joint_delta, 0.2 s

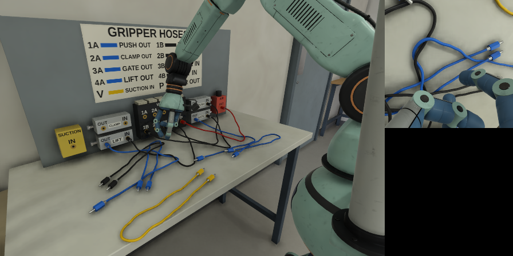R joints -12 35 94 24 49 -97, 481 187 116, -12 32 -94, -1 95 32, 33, tips 0 28 102, 19 12 147, -19 12 147. Torso joints 281. Base. Camera -102 539 413, 72 -58 -37, -63 -78 -1

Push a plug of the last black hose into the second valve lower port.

R437529458490511460500t500500500i500501500m499500500 B500500500
